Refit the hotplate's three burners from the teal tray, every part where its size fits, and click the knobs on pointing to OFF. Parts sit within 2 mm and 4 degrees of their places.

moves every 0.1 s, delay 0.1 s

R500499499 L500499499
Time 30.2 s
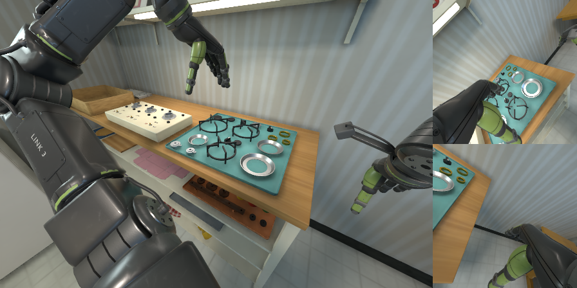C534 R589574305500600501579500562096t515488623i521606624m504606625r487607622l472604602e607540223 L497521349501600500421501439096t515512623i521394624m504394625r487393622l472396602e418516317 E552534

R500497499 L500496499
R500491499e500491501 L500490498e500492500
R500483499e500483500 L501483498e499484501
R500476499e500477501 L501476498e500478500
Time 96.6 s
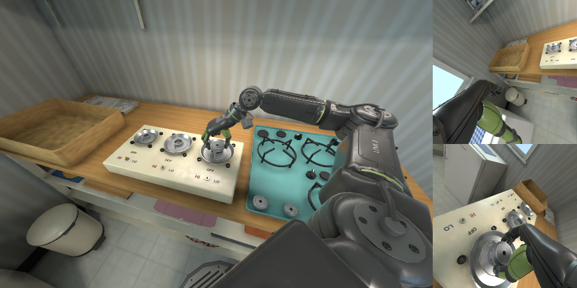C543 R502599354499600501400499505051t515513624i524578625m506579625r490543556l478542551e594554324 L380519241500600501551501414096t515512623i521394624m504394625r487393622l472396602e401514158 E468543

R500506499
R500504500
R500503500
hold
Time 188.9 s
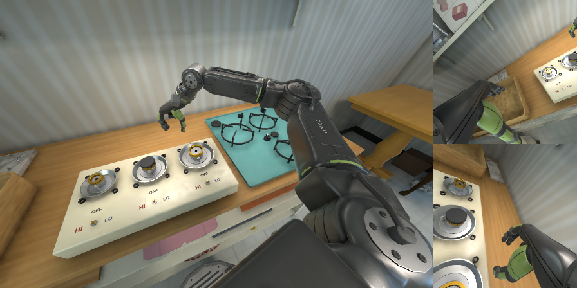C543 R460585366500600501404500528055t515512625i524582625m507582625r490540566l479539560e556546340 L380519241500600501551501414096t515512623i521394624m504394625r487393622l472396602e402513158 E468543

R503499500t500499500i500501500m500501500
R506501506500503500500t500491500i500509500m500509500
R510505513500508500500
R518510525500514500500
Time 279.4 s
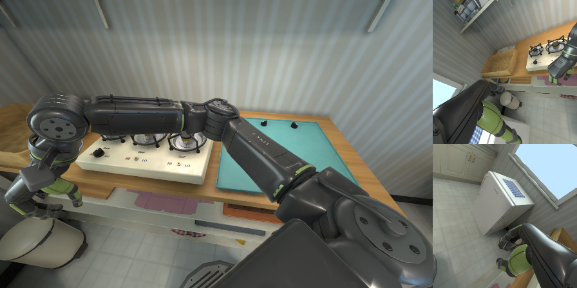C543 R415580286499600498409498458022t515528624i524565625m506565625r490540566l479539559e503553330 L380518241500600501551501414096t515512623i521394624m504394625r487393622l472396602e402513159 E468543

B481471532
B486479523
B491488514
hold
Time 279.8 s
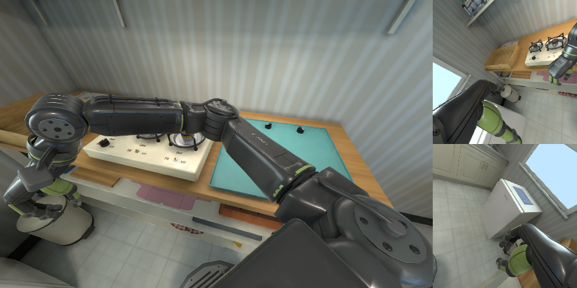C543 R415580286499600498409498458022t515528624i524565625m506565625r490540566l479539559e502553330 L380518241500600501551501414096t515512623i521394624m504394625r487393622l472396602e401513159 E468543

hold
hold
hold
hold
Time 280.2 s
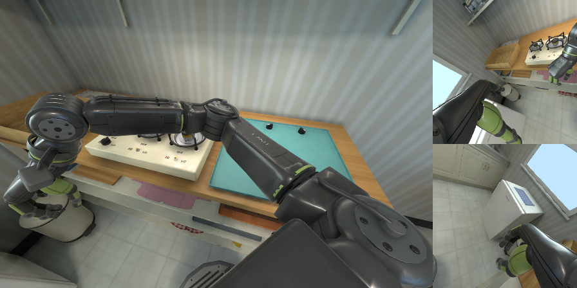C543 R415580286499600498409498458022t515528624i524565625m506565625r490540566l479539559e503553330 L380518241500600501551501414096t515512623i521394624m504394625r487393622l472396602e402513159 E468543

hold
hold
hold
hold
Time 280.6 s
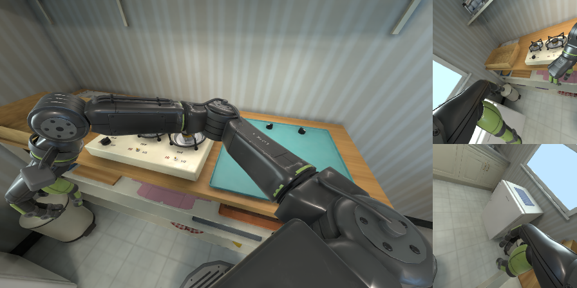C543 R416580286499600498409498458022t515528624i524565625m506565625r490540566l479539559e503553330 L381518241500600501551501414096t515512623i521394624m504394625r487393622l472396602e402513159 E468543

hold
R508500506500503500500t500498500i499503500m500503500
R516501513500508500500
R527503524500514500500
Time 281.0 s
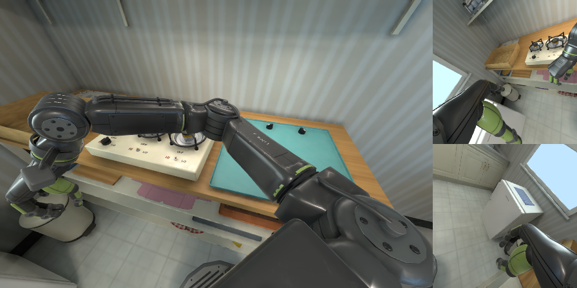C543 R417581287499600498409498459023t515528624i524565625m506565625r490540566l479539559e505553331 L380518241500600501551501414096t515512623i521394624m504394625r487393622l472396602e403513159 E468543

R536504533500518500500i500501500
R543505539500522500500
R545505540500523500500
R545505539501523500500e551499512
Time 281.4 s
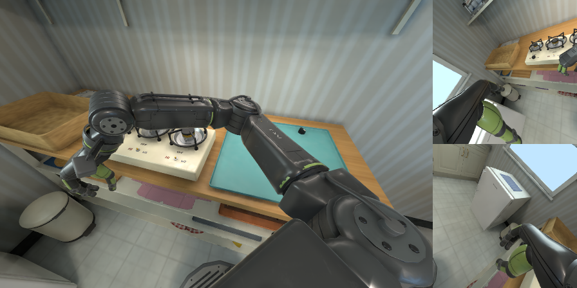C543 R431583301498600498401498485027t515526624i523568625m506568625r490540566l479539559e522554338 L381518241500600501551501414096t515512623i521394624m504394625r487393622l472396602e403513159 E468543

R546506538501524499500e552498509
R547506538500524499500e551499505
R548505538500524499500
R548505537500523499500
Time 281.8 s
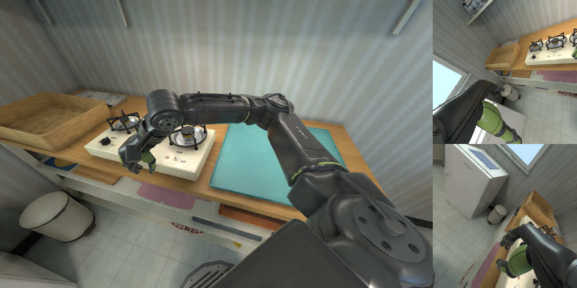C543 R450586318498600499402498521027t515526624i523568625m506568625r490540566l479539559e545554341 L380518241500600501551501414096t515512623i521394624m504394625r487393622l472396602e402513158 E468543

R548506536500523500500
R549506536500524500500
R549505535500524499500
R549506535500524499500
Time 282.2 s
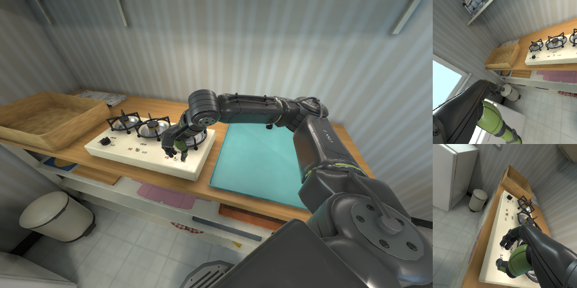C543 R471588334497600499416498554027t515526624i523568625m506568625r490540566l479539559e567556338 L380518241500600501551501414096t515512623i521394624m504394625r487393622l472396602e402513158 E468543

R549506534500523499500e540498483
R550506533501523499500e537497481
R551506533501524499500e534497480
R551506532500524499500
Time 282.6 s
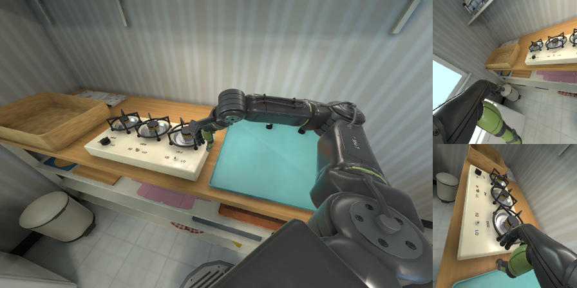C543 R493591349498600500440499580027t515526624i523568625m506568625r490540566l479539559e585556330 L380518241500600501551501414096t515512623i521394624m504394625r487393622l472396602e402513158 E468543

R551506531500523500500
R552506531500524500500
R552506530500524499500
R551506529500523499500
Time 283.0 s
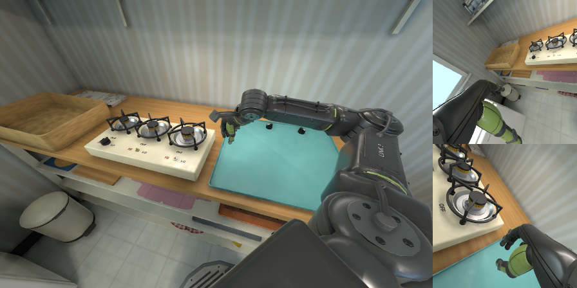C543 R516594363498600500473499596027t515526624i523568625m506568625r490540566l479539559e598556321 L380518241500600501551501414096t515512623i521394624m504394625r487393622l472396602e402513158 E468543

R552506528500524499500
R553506528500524499500
R553506527500524499500
R554506526501524499500
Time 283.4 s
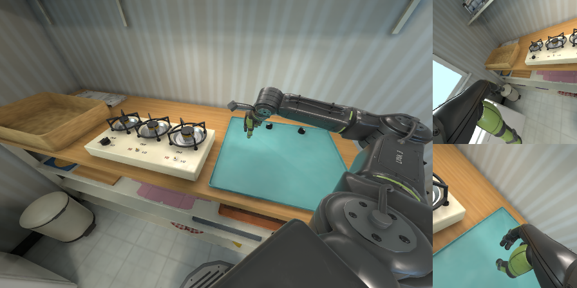C543 R539597375499600500509500600027t515526624i523568625m506568625r490540566l479539559e605555314 L380518241500600501551501414096t515512623i521394624m504394625r487393622l472396602e402513158 E468543

R553506525501523500500
R554506525500523500500
R554506524500523499500
R554505523500524499500
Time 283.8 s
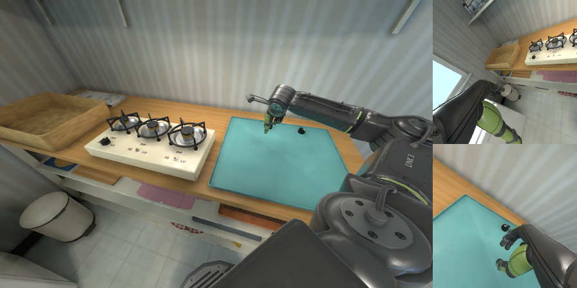C543 R563600386499600500543500590027t515526624i523568625m506568625r490540566l479539559e608555310 L380518241500600501551501414096t515512623i521394624m504394625r487393622l472396602e402513158 E468543

R554506522500524499500
R554506521500524499500
R556505521501524499500
R556505521501523499500
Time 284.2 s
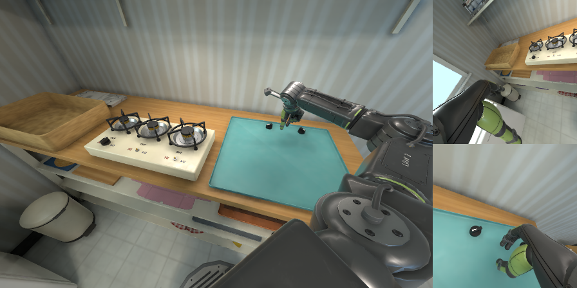C543 R587603396499600500573501568027t515526624i523568625m506568625r490540566l479539559e607556311 L380518241500600501551501414096t515512623i521394624m504394625r487393622l472396602e402513158 E468543

R554505520500523499500e486502516
R547504517500520499500e483502518
R538502514501516499500e483503517
R526502509501511499500e486503514
